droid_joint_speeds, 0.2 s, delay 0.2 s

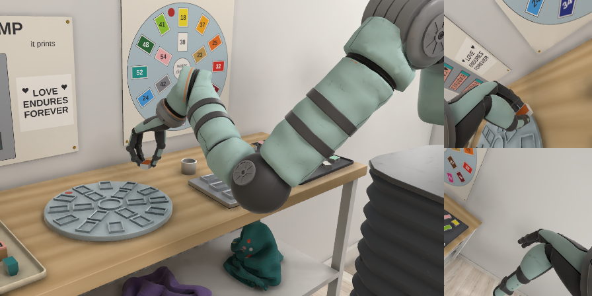R joints 77 82 -53 116 -134 90 -151, 506 -268 1110, 0 0 -100, 100 0 0, 81, tips 13 -10 103, 18 89 104, 3 90 105. L joints 17 35 3 104 40 -104 78, 494 429 864, 4 3 -100, -77 -64 -5, 14, tips 13 -26 104, 17 -52 105, 3 -53 105. Torso joints 266. Base. Camera -345 805 1199, 79 -53 -31, -55 -84 5

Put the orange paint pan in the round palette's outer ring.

[-0.01, 0.00, 0.00, 0.00, 0.00, -0.01, 0.00, 0.00, 0.000, 0.000, 0.000, 0.000, 0.000, 0.000, 0.000, 0.000, 0.000, -0.04, 0.03, -0.03, -0.23, -0.16, 0.28, 0.00, 1.00, -0.009, 0.004, -0.002, 0.000, 0.000, 0.000, 0.000, 0.000, 0.000, 0.002, 0.000, 0.000, 0.00]
